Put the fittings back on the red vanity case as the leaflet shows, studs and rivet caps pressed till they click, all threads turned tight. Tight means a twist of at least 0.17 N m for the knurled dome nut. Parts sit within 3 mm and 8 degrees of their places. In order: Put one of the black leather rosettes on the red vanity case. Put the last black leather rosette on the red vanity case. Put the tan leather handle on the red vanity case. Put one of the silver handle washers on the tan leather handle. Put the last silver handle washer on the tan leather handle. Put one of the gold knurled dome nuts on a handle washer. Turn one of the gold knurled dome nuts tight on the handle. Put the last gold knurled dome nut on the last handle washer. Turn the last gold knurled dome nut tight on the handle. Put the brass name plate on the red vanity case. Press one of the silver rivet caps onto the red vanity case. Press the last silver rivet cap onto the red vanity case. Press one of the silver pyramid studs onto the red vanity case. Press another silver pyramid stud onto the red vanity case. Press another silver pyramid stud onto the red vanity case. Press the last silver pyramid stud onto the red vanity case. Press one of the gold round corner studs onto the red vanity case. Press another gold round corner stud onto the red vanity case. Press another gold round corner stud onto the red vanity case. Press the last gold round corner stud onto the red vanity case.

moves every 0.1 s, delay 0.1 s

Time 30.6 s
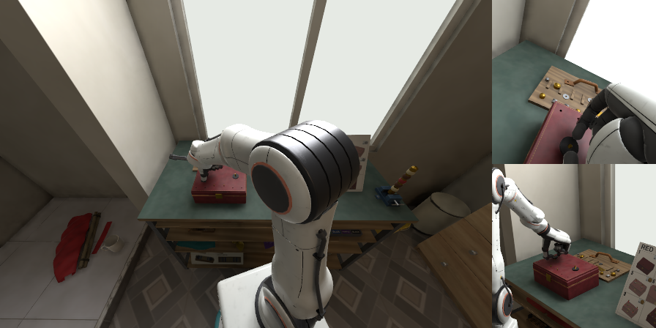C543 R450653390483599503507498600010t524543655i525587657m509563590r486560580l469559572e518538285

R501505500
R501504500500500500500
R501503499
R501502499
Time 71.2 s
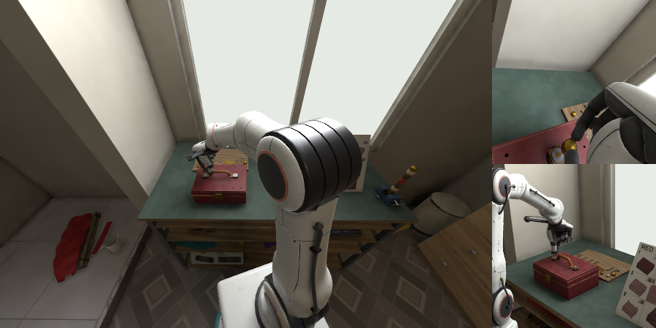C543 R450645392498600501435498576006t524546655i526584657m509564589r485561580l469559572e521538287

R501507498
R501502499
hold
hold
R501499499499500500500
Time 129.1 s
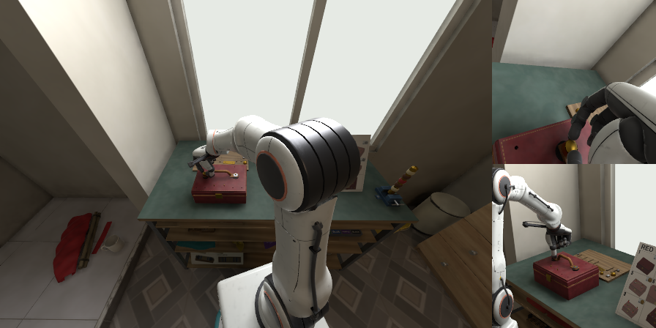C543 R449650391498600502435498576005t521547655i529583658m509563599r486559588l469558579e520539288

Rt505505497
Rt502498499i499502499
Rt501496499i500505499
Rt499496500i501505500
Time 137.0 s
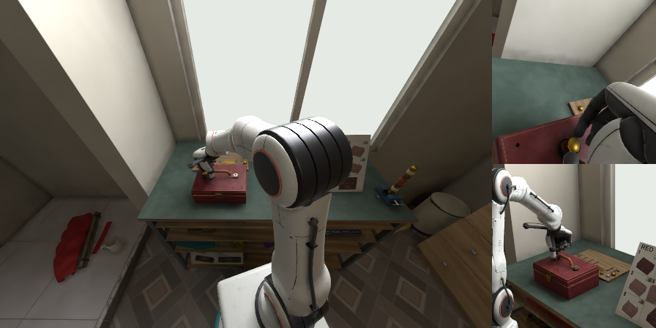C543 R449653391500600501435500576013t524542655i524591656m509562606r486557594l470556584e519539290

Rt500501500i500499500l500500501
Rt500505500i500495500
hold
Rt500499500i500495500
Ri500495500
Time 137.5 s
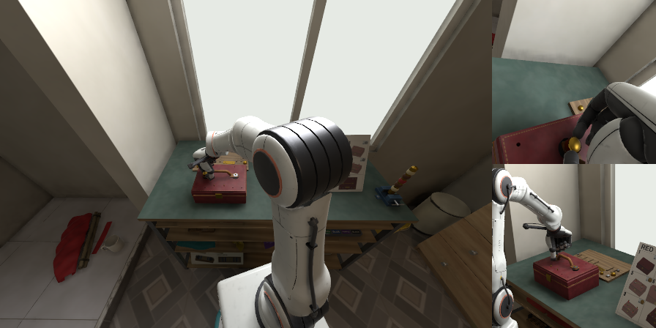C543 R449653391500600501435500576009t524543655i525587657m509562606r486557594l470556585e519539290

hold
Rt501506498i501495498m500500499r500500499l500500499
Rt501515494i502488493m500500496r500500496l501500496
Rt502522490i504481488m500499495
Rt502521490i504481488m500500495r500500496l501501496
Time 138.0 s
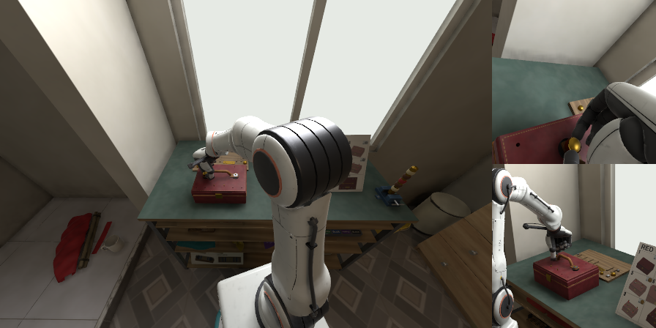C543 R449653391500600501435500576006t524545654i525584656m509562602r486557591l470556581e519539290

Rt502522491i504479489m500500495r500500496l501501496
Rm500500496r500500496
Rt503522491m500500496r500501496l500501497
Rm500500496r499501496l500501497
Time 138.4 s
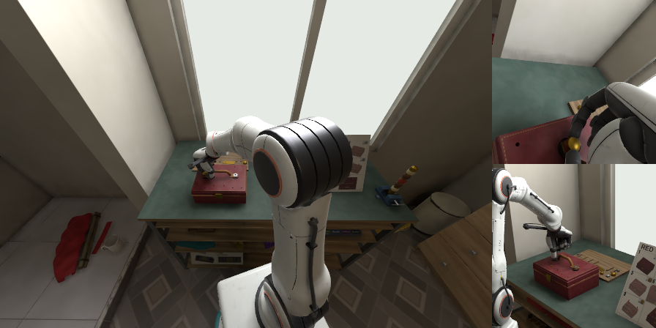C543 R449653391500600501435499576004t521546654i532582656m509562596r487557586l470557577e519539290

Rt507521490m500500496r499501496l500501497
Rm500500496r499501496l500501497
R500499499499505500500
R500499499499511500500m500501497r500502498l500501498
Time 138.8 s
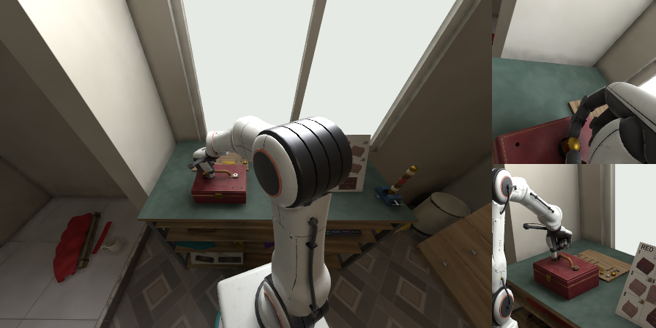C543 R450653391500600500437500578004t521547654i532582656m509562591r486558581l469559574e519539290

R500498499500514500500
R500498499501515500500t508522490m500502498r500502499
R500498499501515499500
R500498499500515499500t509522490r499502499
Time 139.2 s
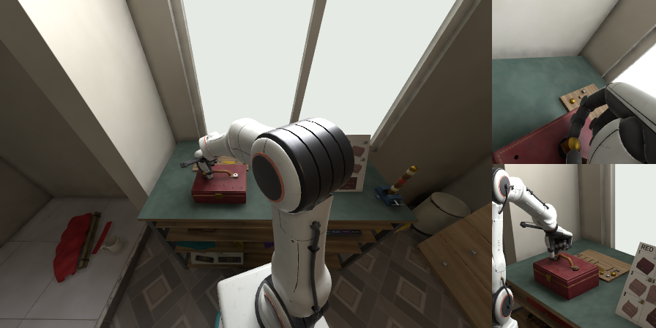C543 R450653391500600500455500589005t521547654i532582656m509564589r486560580l469559572e518539288

R499499499500516499500
R499499499501517499500
R499498499501517500500t510522489
R499498499500517500500
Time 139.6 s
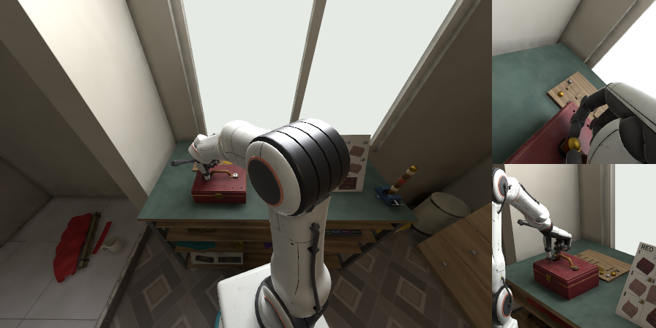C543 R450653391499600500479500598005t521547654i532582656m509564589r485561580l469559572e517539287

R499499499500517499500
R499498500500517499500
R499498500501516499500t511522489i498480488
R499498500501516499500
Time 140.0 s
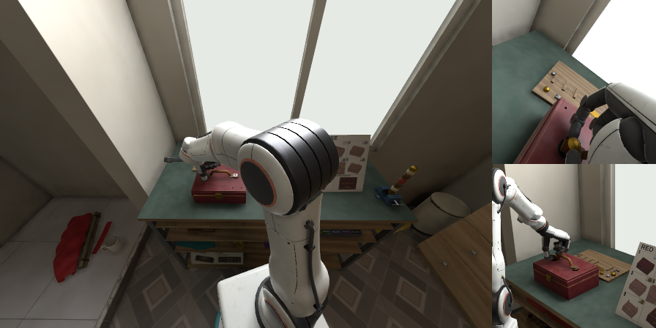C543 R450653391499600501504499600006t523546654i529583656m509564589r485561580l469559572e514540288

R499498499500517499500i500480489
R500498499499517499500t506523489i504482490
R500498499500516499500
R499499500500517500500i498479487
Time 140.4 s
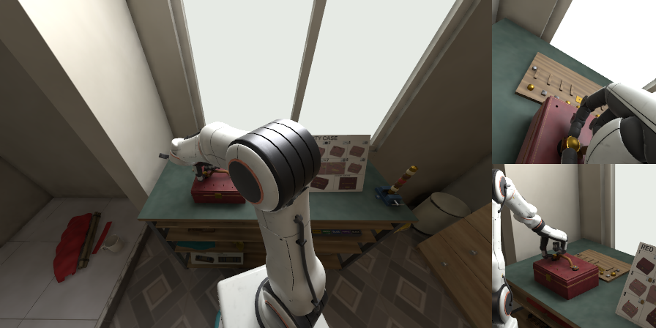C543 R450653390500600501528499596006t528546654i529583657m509564589r485561580l469559572e510541291

R500499500500517500500i500480488
R500498500500517499500
R500498500499515499500
hold
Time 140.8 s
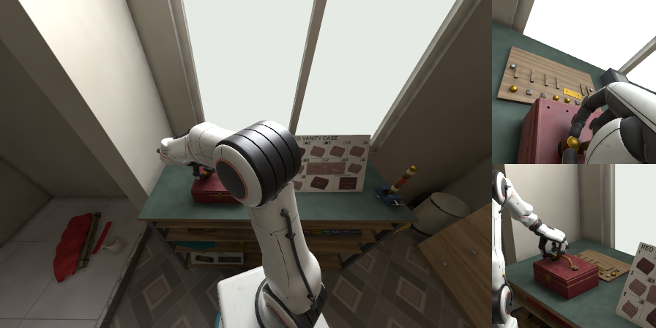C543 R450653390500600501550499587006t527546654i532583657m509564589r485561580l469559572e505543294

R500498500500502500500i498479487
hold
hold
Rt508523489i501480489
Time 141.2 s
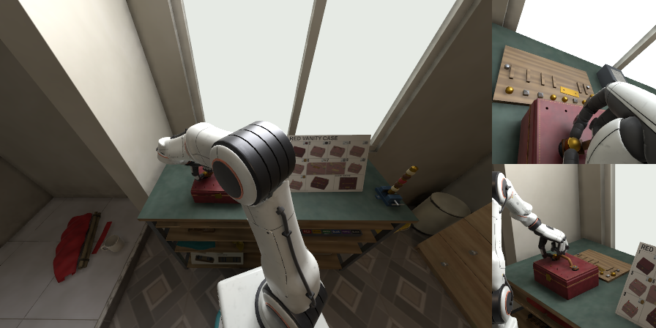C543 R450653390500600501551499586006t525546654i528583656m509564589r485561580l469559572e504544294

R501499499500500500500
hold
Ri499479487
hold
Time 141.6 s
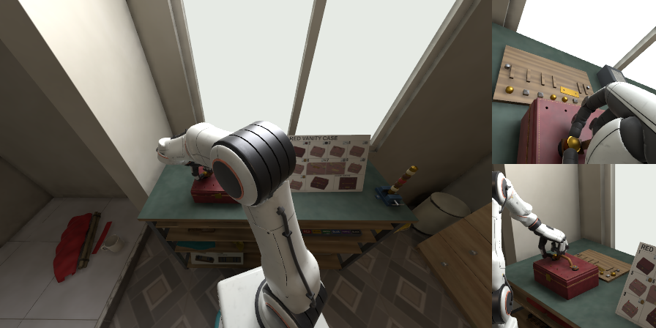C543 R450653390500600501551499586006t527546654i531583657m509564589r485561580l469559572e504544294

hold
R501499500500500500500
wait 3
R501499500
hold
hold
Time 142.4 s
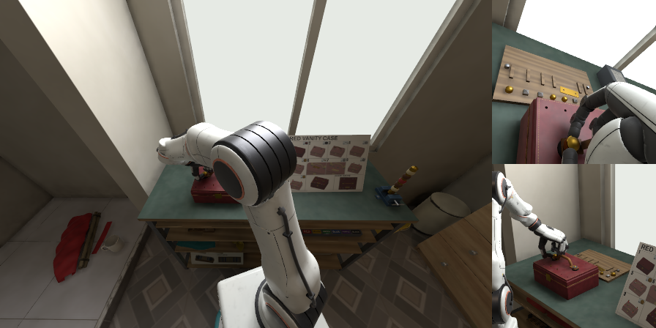C543 R450653390500600501550499586006t528546654i532583656m509564589r485561580l469559572e505543294

hold
Rt506519492i497480488
Rt502507497i498493496r501500500l499500500
Rt500499500i499500500
Ri498501500
Rt500499500i500502500
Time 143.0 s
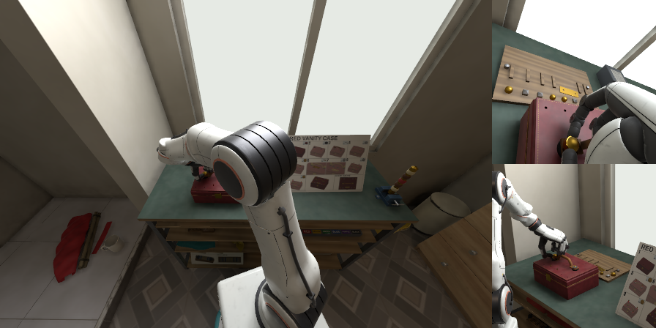C543 R450653390500600501551499586008t527544654i532584657m509564589r486561580l468559572e505543294

Rt501499500r499500500l501500500
Rt500496500i499507500m500499504r499499502l502499503
Rt498496500i496508500m500498509r500495505l501499504
Ri495505500m500497511r500497508l501499506
Rt498501500i495501500m500499510r500499505l502496506
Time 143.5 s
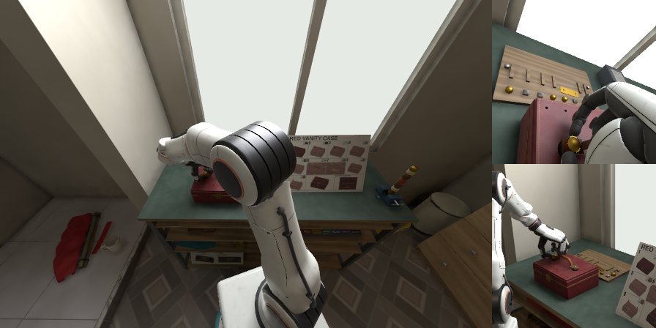C543 R450653390501600501551499586016t526540655i530592657m509562595r486557583l469558576e505544294

R501499499500499500500t499502500m500500507r500500504l501497505
R500499499500494500500i497499500r500500503l501498504
R500498500500488501500m500501503r500500503
R501498500500484501500r500500503l501500502
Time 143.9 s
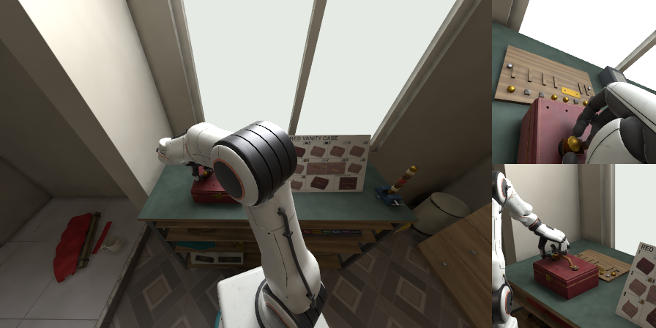C543 R450653390501600501545499589014t525541655i525592657m509561604r486557589l470555582e506543293

R501499500500482500500r500500503l500500502
R501499500500482500500r500500503l500501502
R501499499500483501500
R501498499500482501500
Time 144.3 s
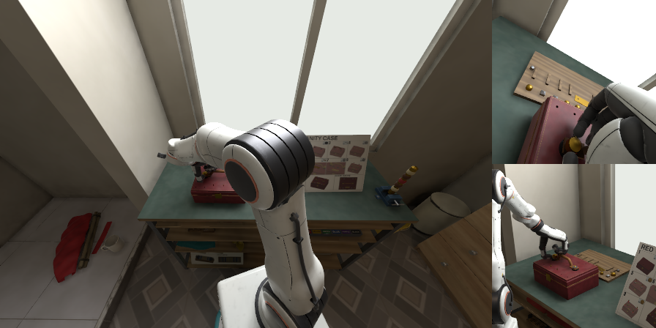C543 R450653391501600500520499598014t525541655i524591657m509562605r486557593l470555584e511541290

R502498500500482501500
R502499500500482501500
R501499500500482501500
R501498499500482501500
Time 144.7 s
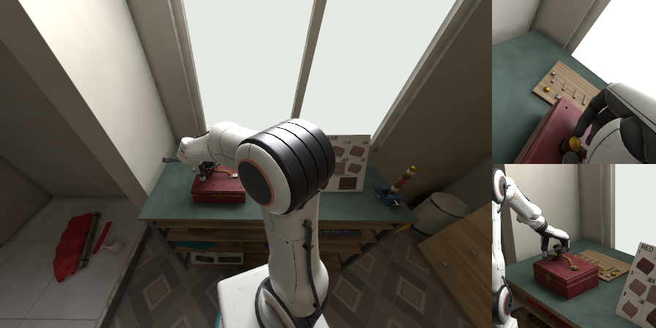C543 R450653391500600500491500600014t525541655i524591657m509562605r486557594l470556585e515539288

R501499500500482501500
R501499500500482501500
R502499500500483501500
R502498500500484501500
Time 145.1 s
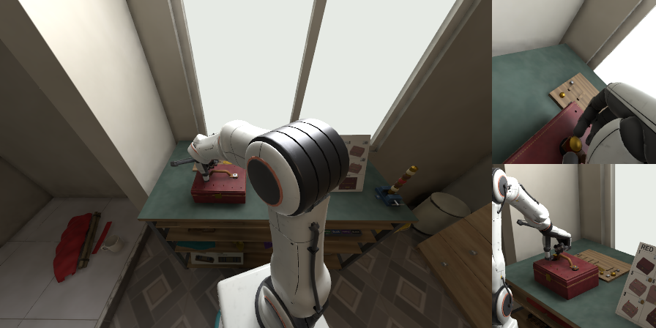C543 R449653391500600500465500594014t525541655i524591657m509562605r486557594l470556585e518539287

R501499500500485501500
R501499500500486501500
R501499500500486500500
R501499500500489500500
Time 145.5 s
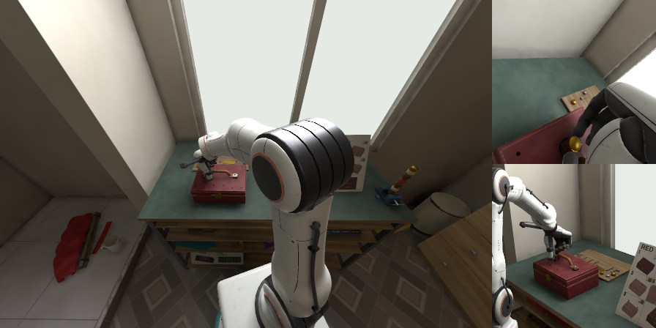C543 R449653391500600501444500583014t525541655i524591657m509562605r486557594l470556585e519539289

R501499499499495501500
hold
hold
hold
